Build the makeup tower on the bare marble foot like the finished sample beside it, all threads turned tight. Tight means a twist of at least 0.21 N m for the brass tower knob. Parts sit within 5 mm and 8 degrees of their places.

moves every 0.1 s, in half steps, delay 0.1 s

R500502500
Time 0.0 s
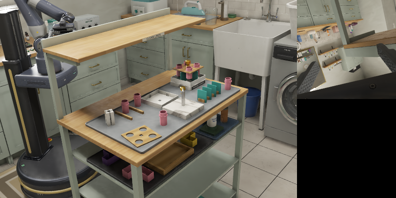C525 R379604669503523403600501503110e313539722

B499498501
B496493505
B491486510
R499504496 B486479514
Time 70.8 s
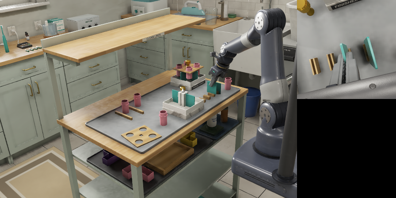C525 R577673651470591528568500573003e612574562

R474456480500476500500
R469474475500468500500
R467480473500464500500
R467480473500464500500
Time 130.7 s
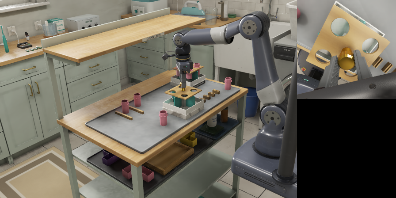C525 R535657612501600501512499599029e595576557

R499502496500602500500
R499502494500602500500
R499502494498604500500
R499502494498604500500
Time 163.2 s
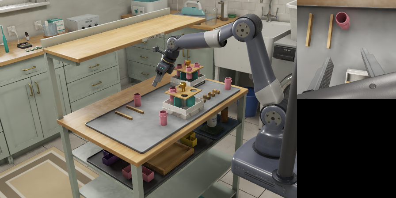C525 R498658623459589519542500591054e582583563

R425532529502518500500
R442524523502514500500
R462516514500508502500
R483508504500504502500
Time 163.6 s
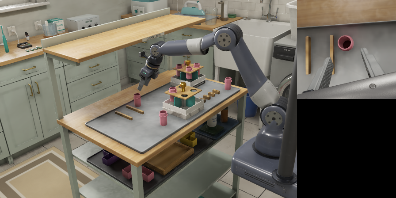C525 R483663629462589524553499585054e570591568

hold
R500500498
hold
R498504499
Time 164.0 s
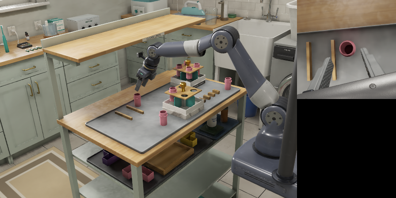C525 R482664630462589525554500584054e570592568

R490520502
R483536506
R480544509
R480544511
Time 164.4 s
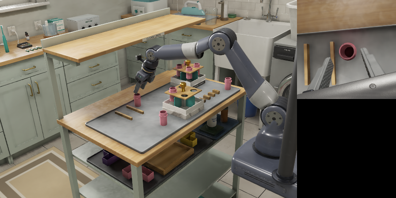C525 R479670631462589524553500585054e567595570

R485538508
R489528505
R492514502
hold
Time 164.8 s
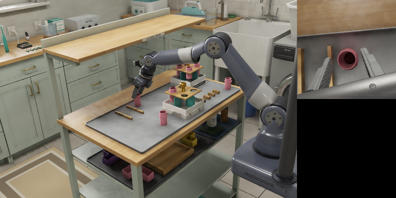C525 R477676633462589525553500585054e564599572

hold
R500500498500500500474
hold
hold
R499502496
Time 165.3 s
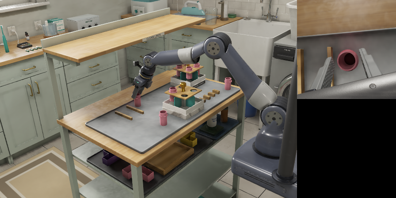C525 R477676633461589524553500585039e564599572

hold
hold
hold
R500502498500500500494
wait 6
R500484498
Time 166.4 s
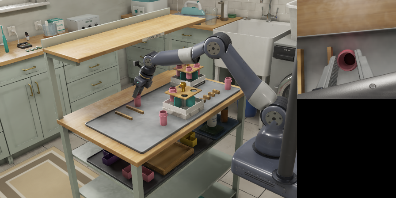C525 R477676633461589525553500585033e564599572

R503466497
R515454494500506500500
R533452492500512500500
R555454490500518500500
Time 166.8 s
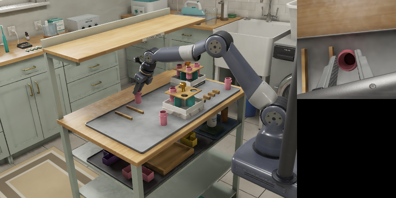C525 R479669633462589526556500583033e568594570

R573454488500522500500
R583454486500526498500
R587452485501528498500
R585454485501526498500
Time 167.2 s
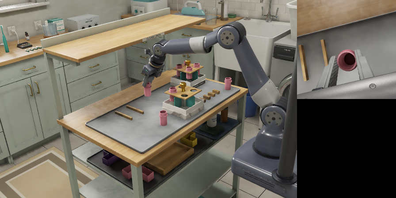C525 R496658631467589532569500572033e581583563

R585454487500526498500
R585456487500528498500
R587460485500528500500
R589472484500528500500
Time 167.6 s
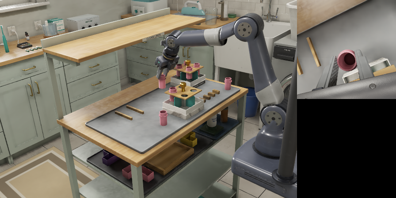C525 R515648629474589538583499556033e595576555

R587484485500528498500
R571496486500522498500
R551502491500516498500
R530514495500510498500
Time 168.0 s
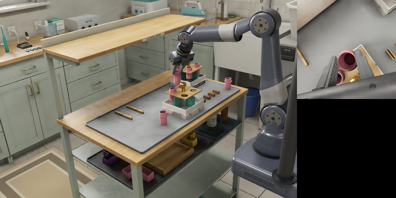C525 R532645626481589542591500541033e605572548

R511522495
R501516496500502500500
hold
R498502499
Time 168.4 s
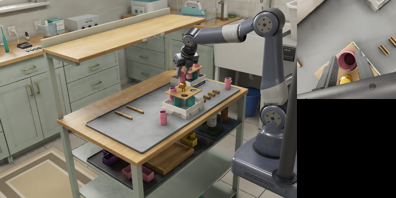C525 R535647626483589543593499537033e605572548

hold
R498504499
R497510497
R497516497
R498522499
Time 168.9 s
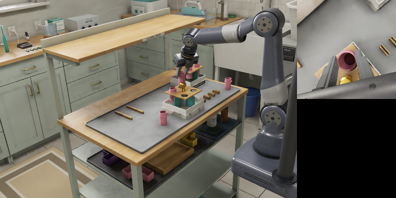C525 R535648626483589543593499537033e605572549

R500526498
R499534496
R499542496
R497542497
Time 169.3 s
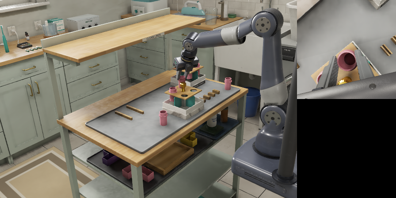C525 R535654626483589543593499537033e603573550

R498534499
R500524498
R499516496
R499510496
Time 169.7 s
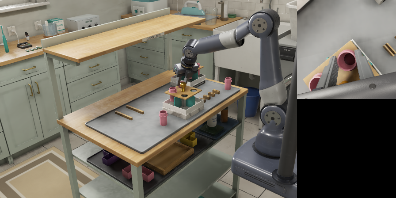C525 R535661626483589543593499537033e602573551

hold
hold
R497502497500500498513
hold
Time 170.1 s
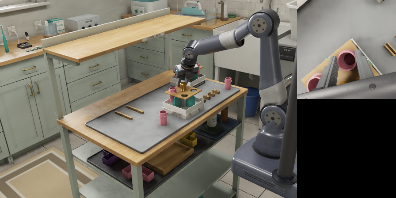C525 R535661626484589543593499537033e601573551

hold
hold
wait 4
R499504496
hold
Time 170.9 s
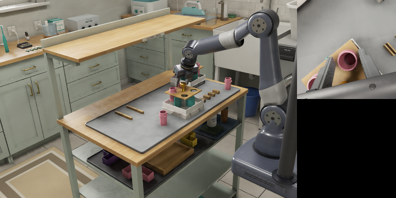C525 R535661626484589543593499537046e601573551

hold
hold
R501484489
R506466482
R519456487
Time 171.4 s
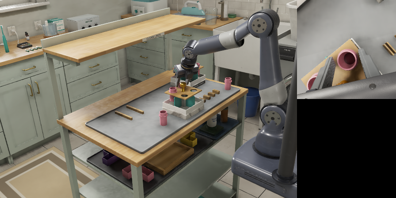C525 R535659625484589543593499537046e604573549

R533452500500502500500
R552452520500506500500
R567460537500508500508
R580472546498508500500
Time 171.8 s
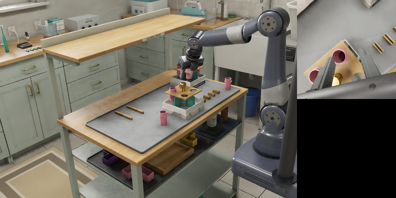C525 R545648627485589543594499535047e611571545

R584486549498508499500
R582506550500510498500
R580522550500510498500
R580532548500508498500
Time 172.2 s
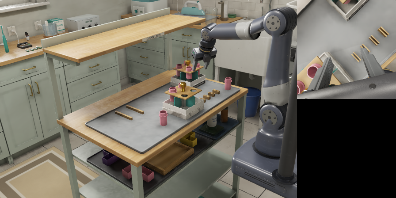C525 R563646639487590543596500529054e614571545

R582538548500508498500
R582536548500510500500
R582538550500510500500
R580536550500510498500
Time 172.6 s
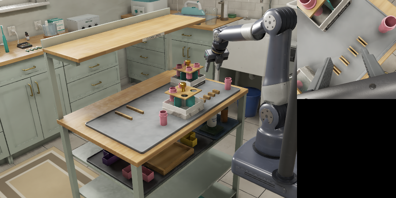C525 R582654650490590542597500522054e615571550

R578536547500510498500
R577534545500508498500
R568530541500506498500
R551524533500506500500
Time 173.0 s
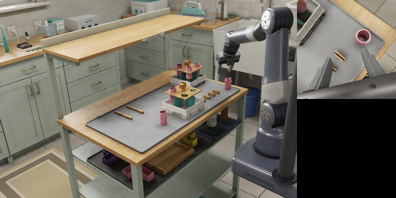C525 R599661661493590542599500517054e616573559

R532516519500504500500
R514508507
R502504501500502498500
hold
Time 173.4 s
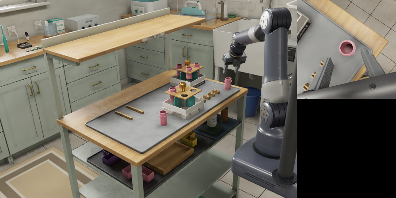C525 R605664665494591542599500514054e616574562

hold
R497500497
hold
R497500497
R495500497
hold
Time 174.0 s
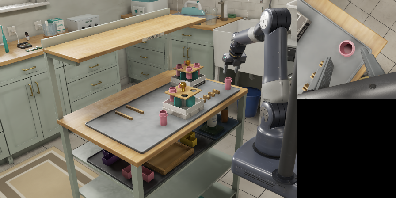C525 R605664665494591542599500514054e616574562

hold
hold
R498518507
R496538516
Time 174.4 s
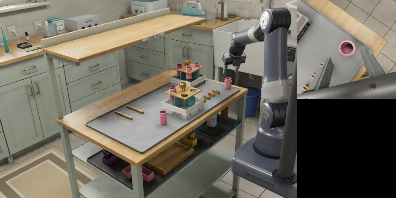C525 R605665666494591542599500514054e616574563

R494546518
R494544518
R495538514
R496528509
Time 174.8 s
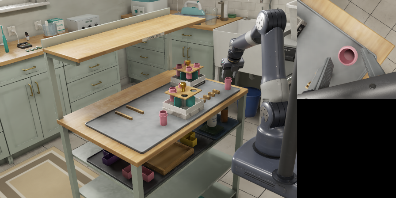C525 R604674670494591542599500514054e615577571

R497516503
hold
hold
R499500496500500500474
hold
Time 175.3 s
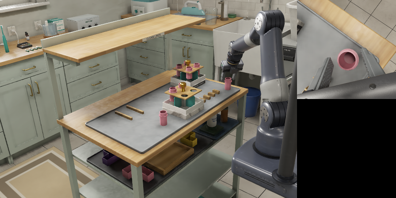C525 R604676671494591542599500514054e614577572

hold
hold
R498502499
hold
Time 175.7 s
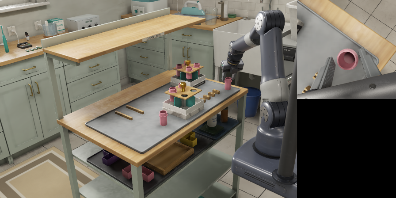C525 R604676671494591542599500514038e614578572

hold
hold
hold
R497502497500500500494
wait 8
R497482497
R494462493
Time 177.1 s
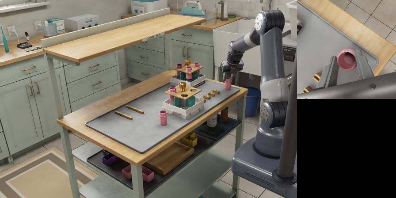C525 R604676671494591542599500514032e615577572

R481454482500494500500
R465458466500486500500
R448460447500480500500
R432460434500474500500
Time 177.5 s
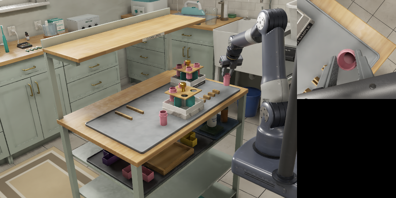C525 R599666666491591541598500521032e615574563

R424460426500470500500
R424462426500470500500
R425462424500470500500
R426462426500470500500
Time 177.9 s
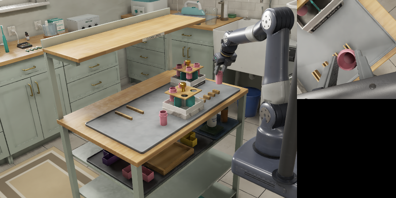C525 R584657651483590539591500541032e616571549

R423462424498470500500
R421462423498470500500
R423466424500470500500
R423472424500470500500
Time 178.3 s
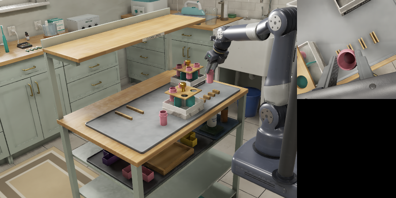C525 R568648634474590534580500560032e619570539

R423482422498470500500
R425492424498470500500
R434500434498474500500
R448504449500480498500
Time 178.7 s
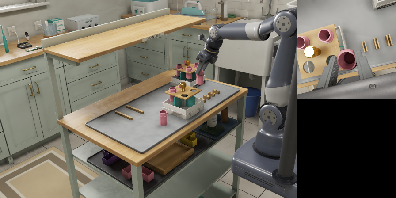C525 R553644618467590528564500577032e621570536

R468516469500488498500
R486524485498496500500
R494518493
hold
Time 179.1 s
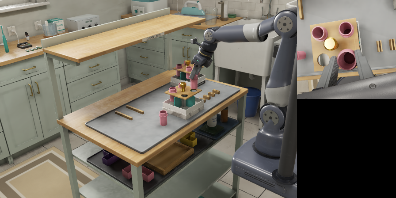C525 R548647613465591524558500581032e620570537

hold
R498510499
R498518499
R497522497502500500500
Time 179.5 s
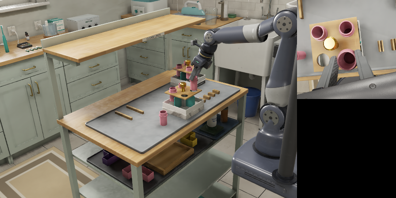C525 R548649613465591524558500581032e620570537

R497524497
R497534497
R497544497
R498540499
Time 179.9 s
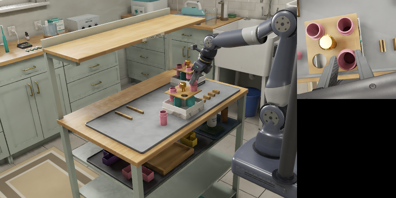C525 R547656613465590525558500581032e618570539

R498534499
R497524497
R497516497
R497508497
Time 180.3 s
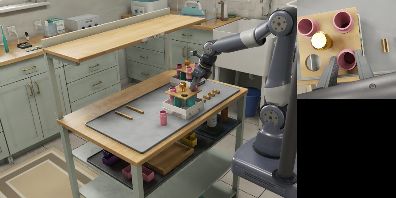C525 R547661613465590525558500581032e617570541

R497504497
hold
hold
R497504497500500498513
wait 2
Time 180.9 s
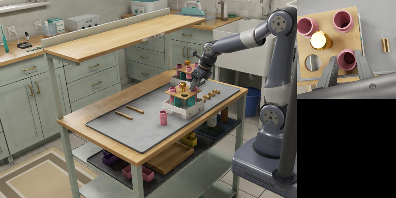C525 R548661613466591525558499581039e616570541

hold
hold
hold
R504484493
R509466485500500500500
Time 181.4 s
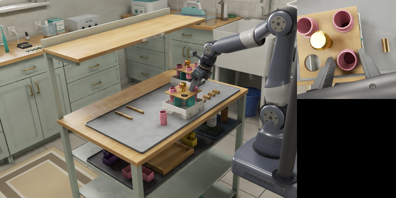C525 R548661613466591525558499581045e617570540

R500454475500498500500
R481456464500494500508
R454468450500488498500
R434484440498486499500
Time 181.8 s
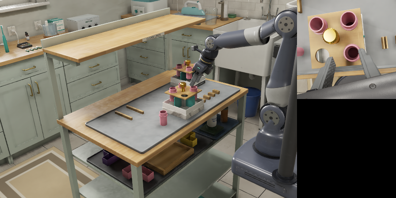C525 R546651607465590524555499583053e622570536

R424510436498484499500
R422532435500484500500
R422544435500484500500
R426546436498484499500
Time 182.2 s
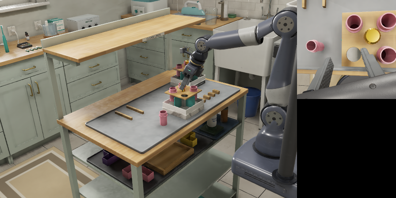C525 R530654593463591520545499589053e615570540

R431544439498484499500
R435540444500486500500
R450530457500490500500
R468520471498492500500
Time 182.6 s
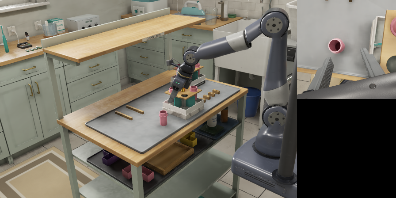C525 R516662581462591515535499594053e605572543

R484510485
hold
hold
hold
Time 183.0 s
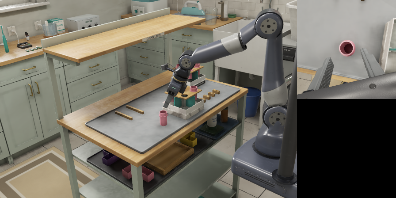C525 R514664578461591513533500594053e603572543

hold
R490520500
R482538502
R479548505
R479548505
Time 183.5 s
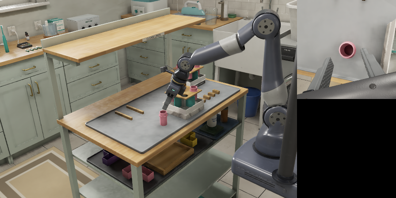C525 R511669579461591513533500595053e598573545

R482540502
R486528501
R492516500
hold
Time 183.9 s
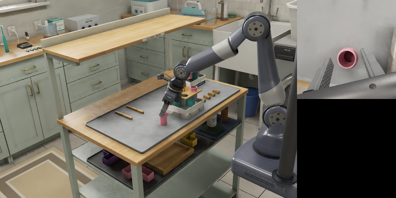C525 R508676580461591513533500595053e592575547

hold
R499502496502500500475
hold
R499502496500500500500
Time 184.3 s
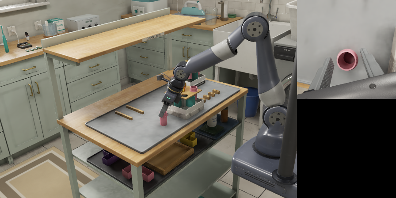C525 R508676580461591514533499595043e592575547

hold
hold
hold
R498502499500500500494
hold
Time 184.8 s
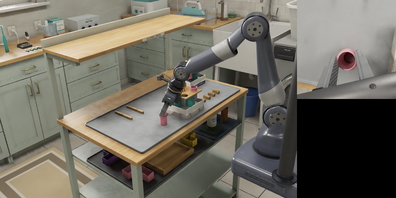C525 R508676580461591514533500595032e592575547

hold
R499502496
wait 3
R497484497
R500462500500502498500
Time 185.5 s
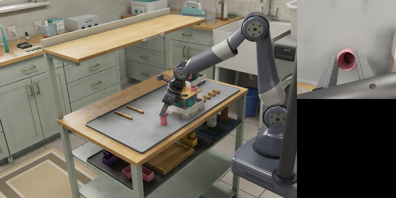C525 R508675580461591514533500595032e593575546

R512448507500508498500
R527440516500516500500
R540434527500524500500
R550428535502530500500
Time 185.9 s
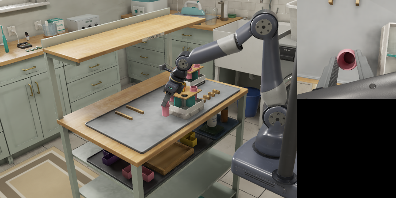C525 R514661584462591518543500590032e603572544

R555426538501532498500
R555430538500532498500
R555442538500534500500
R552458536502532500500
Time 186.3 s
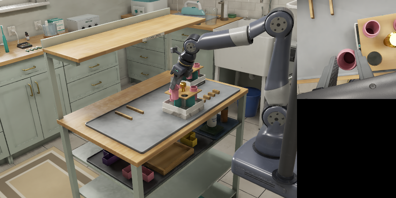C525 R526646593468591526564500577032e614571540

R548484534501528498500
R540510527500524498500
R525524517500516500500
R508526506
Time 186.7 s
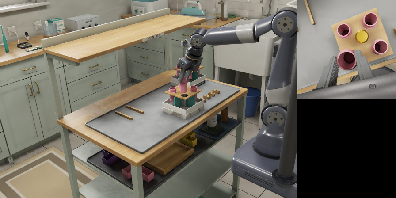C525 R535645600473591532576500565032e618570538

R500520500
hold
hold
hold
R498510499500502498500
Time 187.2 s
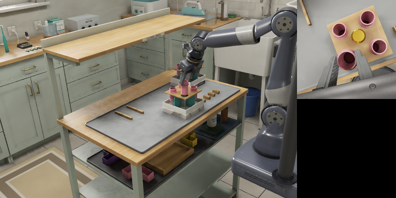C525 R535648600473591532576500565032e617570539

R498516499
R497522497
R499526496
R497534497
